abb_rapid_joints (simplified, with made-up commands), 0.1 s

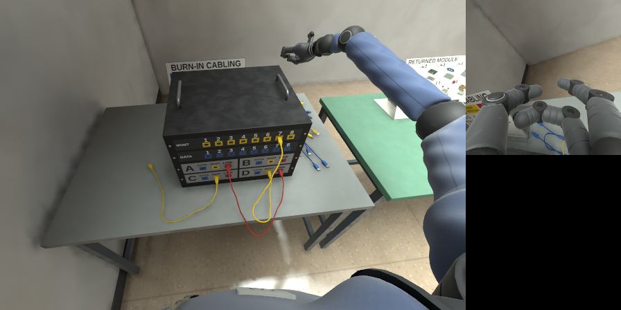R joints 67 46 -54 68 -41 -9 -166, 1160 -432 1097, 80 30 -51, 2 -88 -48, 0, tips 0 -13 168, 15 35 178, -15 -25 119. Torso joints 751. Base. Head -7 49. Camera 135 -18 1563, 64 -8 -76, -13 -99 0
MoveAbsJ [67.2,46.5,-54.5,68.0,-40.8,-9.4,-165.5], v10, fine, tool0;
g_MoveTo 0.0;
Set_thumb [0.0,-12.9,168.4];
Set_index [15.2,34.8,177.9];
Set_middle [-15.2,-25.1,118.7];
Set_torso [751.2];
Set_base [0.0,0.0,0.0];
Set_head [-7.2,49.4];

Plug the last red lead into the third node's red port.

MoveAbsJ [69.6,46.7,-65.4,65.1,-35.9,-3.8,-166.0], v500, fine, tool0;
Set_thumb [0.0,-12.8,168.6];
Set_index [15.2,34.7,178.0];
Set_middle [-15.2,-25.2,118.7];
